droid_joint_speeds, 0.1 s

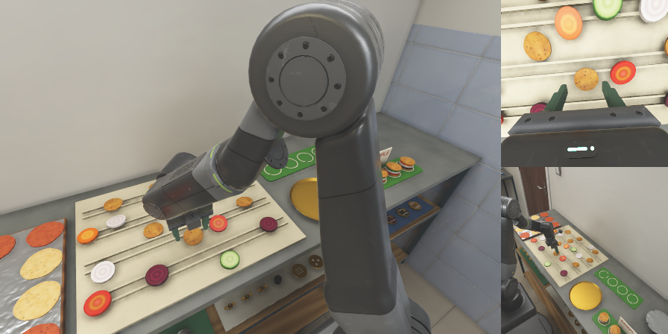R joints -34 32 99 -10 42 41, 495 183 56, 17 -3 -99, -1 -100 3, 67. Torso joints 411. Base. Camera 46 276 601, 69 -41 -60, -49 -87 3

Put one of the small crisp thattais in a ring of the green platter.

[0.07, 0.06, 0.03, 0.08, -0.13, -0.15, 0.39, 0.000, 0.000, 0.000, 0.00]
